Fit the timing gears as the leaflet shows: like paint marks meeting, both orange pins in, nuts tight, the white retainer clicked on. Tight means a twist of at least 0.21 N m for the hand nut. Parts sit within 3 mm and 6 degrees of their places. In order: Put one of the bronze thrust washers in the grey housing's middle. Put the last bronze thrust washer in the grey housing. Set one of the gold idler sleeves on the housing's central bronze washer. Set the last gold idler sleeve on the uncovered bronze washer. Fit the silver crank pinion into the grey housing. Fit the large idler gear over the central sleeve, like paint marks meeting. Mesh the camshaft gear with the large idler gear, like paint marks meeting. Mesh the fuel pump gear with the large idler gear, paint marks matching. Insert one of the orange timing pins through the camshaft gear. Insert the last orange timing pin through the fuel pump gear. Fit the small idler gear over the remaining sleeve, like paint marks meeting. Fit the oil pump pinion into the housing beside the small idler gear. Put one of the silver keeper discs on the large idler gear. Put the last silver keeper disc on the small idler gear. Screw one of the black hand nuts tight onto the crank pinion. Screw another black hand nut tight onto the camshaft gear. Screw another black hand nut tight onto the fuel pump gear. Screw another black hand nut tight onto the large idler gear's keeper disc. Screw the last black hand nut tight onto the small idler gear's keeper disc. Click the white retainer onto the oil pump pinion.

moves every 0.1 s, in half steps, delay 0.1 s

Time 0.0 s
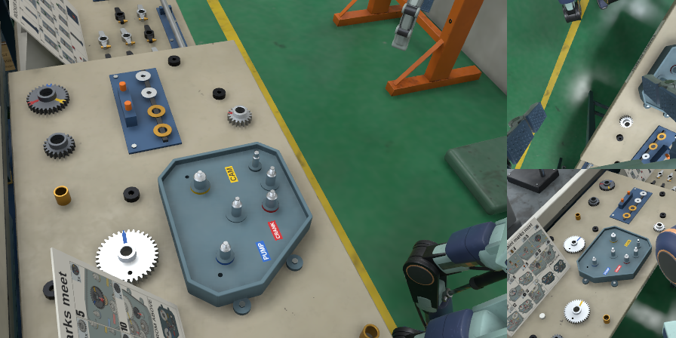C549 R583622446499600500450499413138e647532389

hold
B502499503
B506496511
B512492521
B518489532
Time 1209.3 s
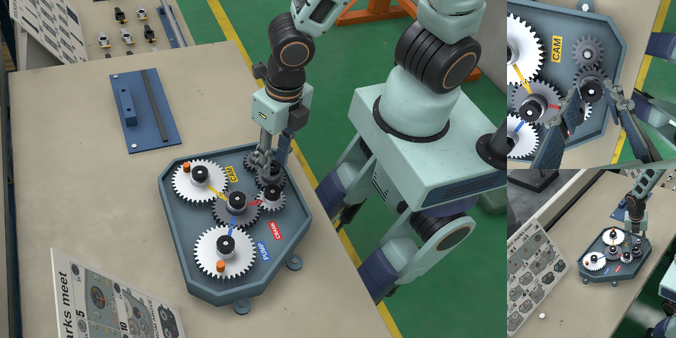C549 R524679410500600500572500570034e570535416

hold
hold
hold
hold
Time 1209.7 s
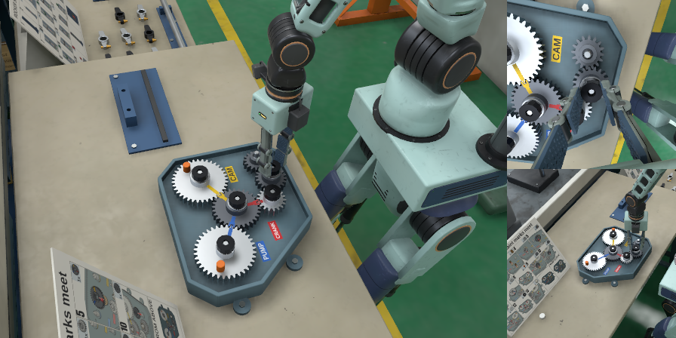C549 R524679410500600500572500570031e570535416

hold
hold
hold
R500500500500500500515
R500500500500500500509
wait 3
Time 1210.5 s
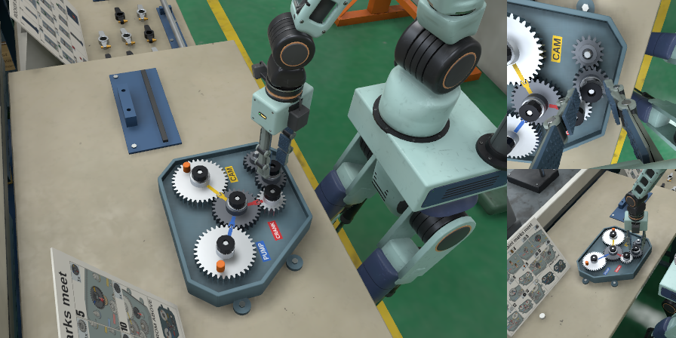C549 R524679410500600500572500570040e570535416

hold
hold
hold
R500500500500500500478
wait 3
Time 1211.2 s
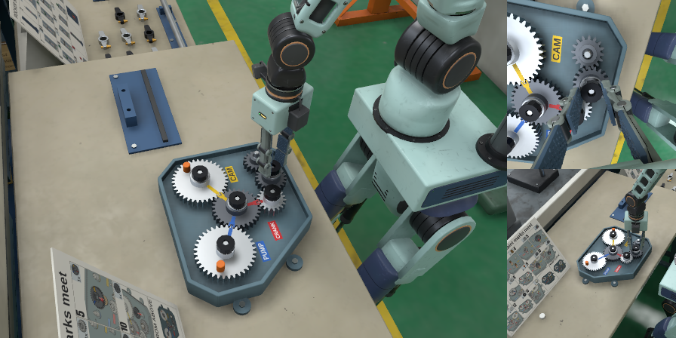C549 R524679410500600500572500570032e570535416

hold
hold
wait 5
R500500500500500500514
R500500500500500500509
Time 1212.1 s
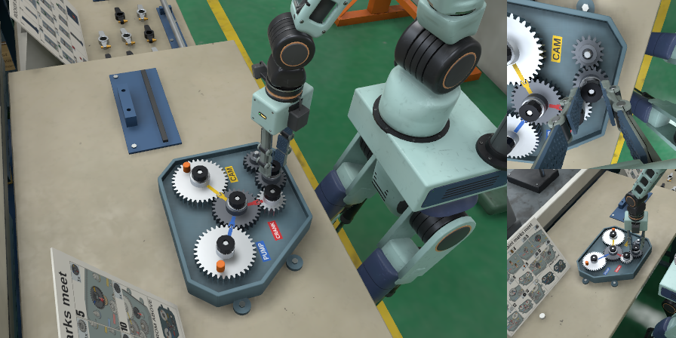C549 R524679410500600500572500570031e570535416

hold
hold
hold
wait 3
R500500500500500500478
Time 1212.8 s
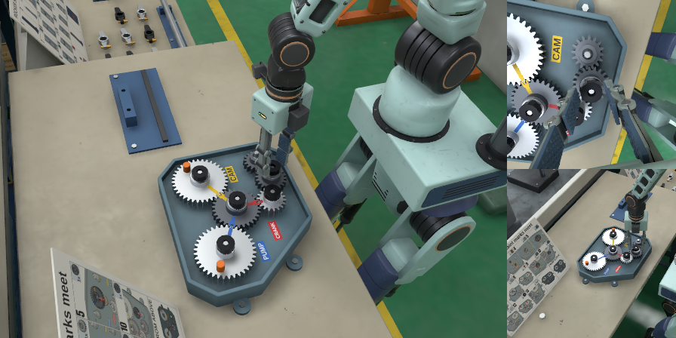C549 R524679410500600500572500570041e570535416

hold
hold
hold
hold
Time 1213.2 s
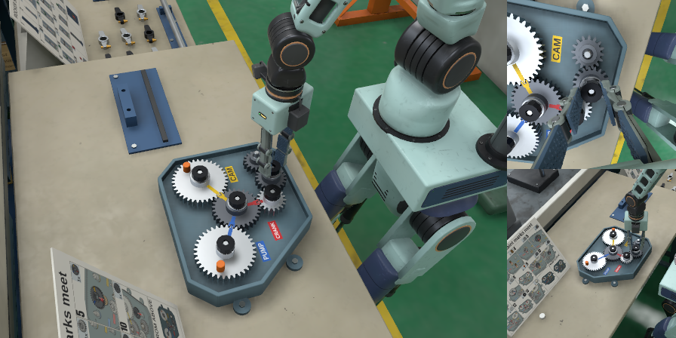C549 R524679410500600500572500570032e570535416

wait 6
R500500500500500500514
R500500500500500500509
hold
hold
hold
hold
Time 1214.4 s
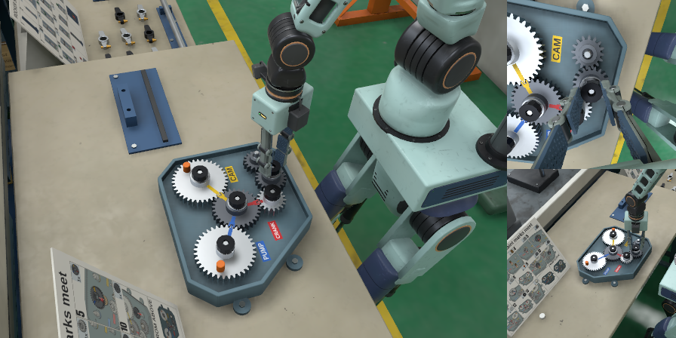C549 R524679410500600500572500570033e570535416

hold
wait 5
R500500500500500500478
hold
hold
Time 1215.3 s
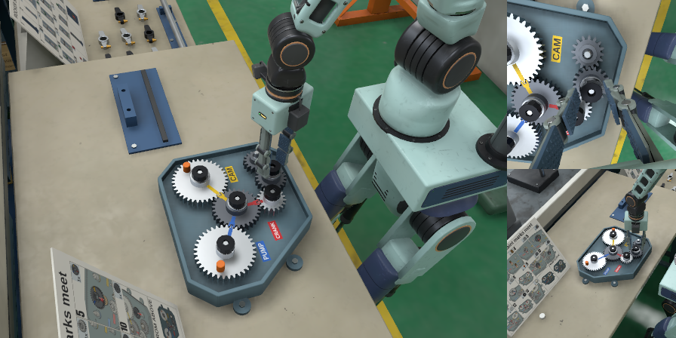C549 R524679410500600500572500570040e570535416

hold
hold
hold
hold
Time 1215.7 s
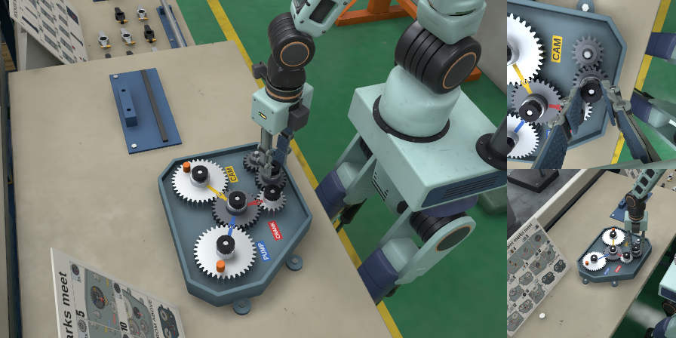C549 R524679410500600500572500570031e570535416

hold
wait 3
R500500500500500500515
R500500500500500500509
hold
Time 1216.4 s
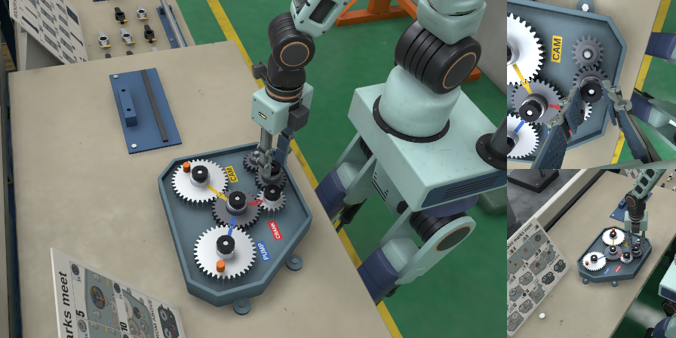C549 R524679410500600500572500570038e570535416

hold
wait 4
R500500500500500500478
hold
hold
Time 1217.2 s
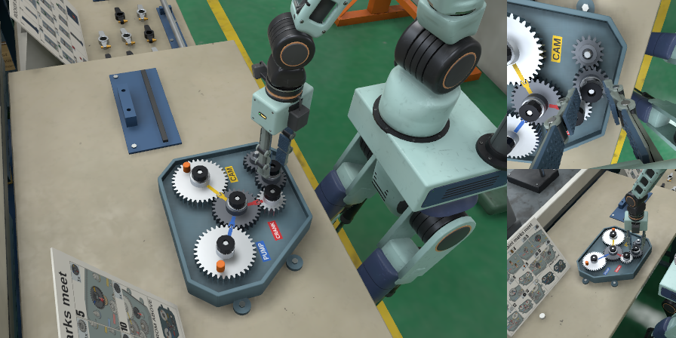C549 R524679410500600500572500570036e570535416

hold
hold
hold
hold
